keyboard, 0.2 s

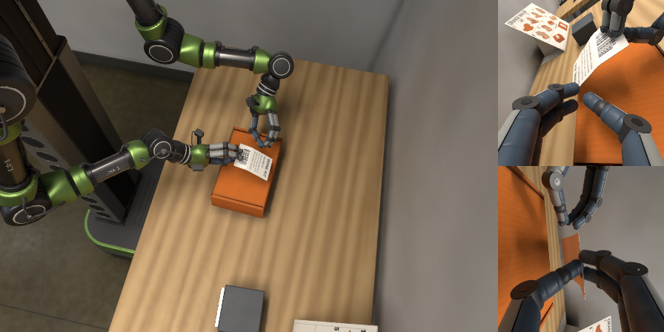R -6 1039 519, 100 5 6, 5 -100 1, 0, tips 0 -6 141, 12 6 144, -12 5 144. L 72 1059 575, 4 39 -92, -77 60 22, 4, tips 0 11 145, 12 -10 147, -12 -10 147. Base. Camera 1200, 2 91 42, 100 -2 0

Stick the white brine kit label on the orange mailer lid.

R> a1 f16 w2 i1 j3
